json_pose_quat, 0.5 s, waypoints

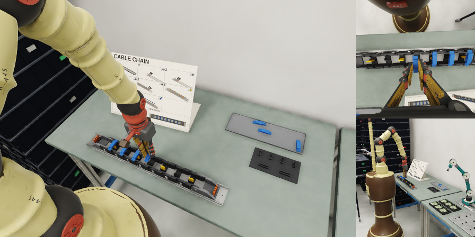R 383 51 95, 1 -1 -100, 1 100 -1, 15. Base. Camera 37 -313 824, 56 35 -75, 45 -89 -8
{"arm": {"position": [0.383, 0.051, 0.095], "rotation": [0.007, 0.003, 1.000, -0.004], "gripper": 0.015}, "base": [0.000, 0.000, 0.000]}

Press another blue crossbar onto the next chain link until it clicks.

{"arm": {"position": [0.379, 0.059, 0.073], "rotation": [0.005, 0.003, 1.000, 0.002], "gripper": 0.007}}
